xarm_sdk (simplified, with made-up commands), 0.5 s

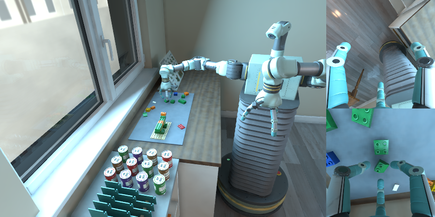R -7 -742 47, 0 0 -100, 87 -50 0, 53, tips 0 -35 146, 30 17 147, -30 17 147. L 511 -15 319, 0 0 -100, 0 -100 0, 142, tips 0 82 147, 71 -41 147, -71 -41 147. Base. Camera 1325 -52 841, -75 -41 -51, -44 89 -7
right.set_servo_cartesian([-7.3, -742.4, 47.5, 180.0, 0.2, 60.1])
right.set_gripper_position(320)
right.move_thumb(0.0, -35.0, 146.3)
right.move_index(30.1, 17.3, 146.8)
right.move_middle(-29.8, 17.4, 146.7)
left.set_servo_cartesian([510.7, -15.3, 319.5, -179.9, 0.1, 0.0])
left.set_gripper_position(850)
left.move_thumb(0.0, 82.0, 146.6)
left.move_index(71.1, -41.0, 146.5)
left.move_middle(-71.1, -41.1, 146.5)
base.move(0.0, 0.0, 0.0)

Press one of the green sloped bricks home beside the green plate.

right.set_servo_cartesian([-7.3, -742.1, 29.2, 180.0, 0.2, 59.8])
right.set_gripper_position(322)
right.move_index(30.4, 17.4, 146.9)
right.move_middle(-30.1, 17.7, 146.8)
left.set_servo_cartesian([510.5, -15.4, 319.7, -179.9, 0.1, 0.0])
base.move(0.2, 0.0, 0.0)
